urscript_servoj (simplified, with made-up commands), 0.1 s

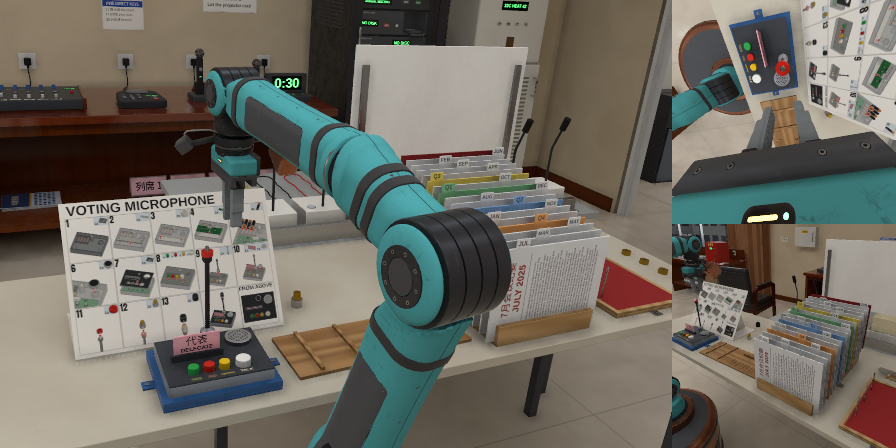R joints -27 -26 112 0 94 95, 350 149 298, 1 1 -100, 93 37 1, 28. Base. Camera -781 103 737, 92 -12 -37, -10 -99 7
servoj([-0.4732, -0.4552, 1.9470, 0.0036, 1.6401, 1.6661])
rq_move(189)
set_base([0.000, 0.000, 0.0000])

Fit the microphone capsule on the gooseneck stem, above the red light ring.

servoj([-0.2852, -0.4646, 1.9549, 0.0005, 1.6385, 1.3857])
set_base([0.000, 0.000, 0.0003])
